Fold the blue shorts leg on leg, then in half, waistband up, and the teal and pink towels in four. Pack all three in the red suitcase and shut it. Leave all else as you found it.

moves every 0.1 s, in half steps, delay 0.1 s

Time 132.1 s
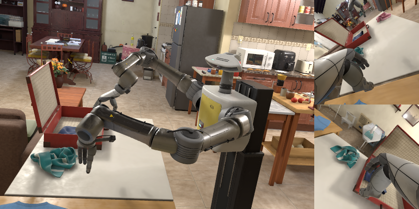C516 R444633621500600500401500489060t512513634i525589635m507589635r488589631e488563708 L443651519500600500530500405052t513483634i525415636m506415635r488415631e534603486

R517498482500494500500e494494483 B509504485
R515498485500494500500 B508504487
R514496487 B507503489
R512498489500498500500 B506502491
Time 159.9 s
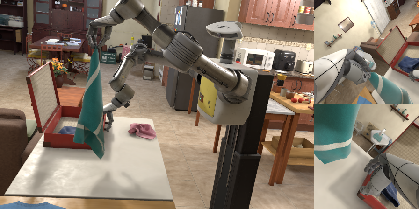C516 R440652621496600494404494473048t513518634i525583635m507583635r489583631e477558705 L438538570484599505593517467000t518453632i525437635m507437634r489442631e523525495

R515492505487500497500 L511496492497526496500t500490496
R513492505487502497500 L511496494497528496500t500490496
R513492505485502497500 L513498495497528496500t500490496
R513492505485500497500 L513498493498526498500t500490496
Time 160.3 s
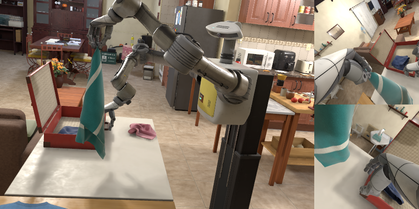C516 R442651621498599485404494474048t513518634i525583635m507583635r489583631e480559710 L440538568487599505585514449000t518453632i525437635m507438634r489442631e523527493

R513492505487500497500 L511498494498526498500t500490496
R513492505487502497500 L511496492497528496500t500490496
R515492503487502497500 L511496494497528496500t500490496
R513492505487500497500 L511496494497526496500t500490496
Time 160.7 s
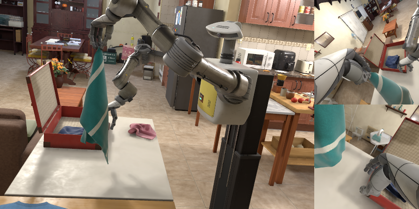C516 R445649622500597475403494475048t513518634i525583635m507583635r489583631e483559716 L442537567490599506573511432000t518453632i525437635m507438634r489442631e523529493

R513492505485500497500 L513498493497526496500t500490496
R513492505485500497500 L513496493498528498500t500490496
R515492505487500497500 L511496494498528498500t500490496e490502510
R513492505487502497500 L511496494497528496500t500490496
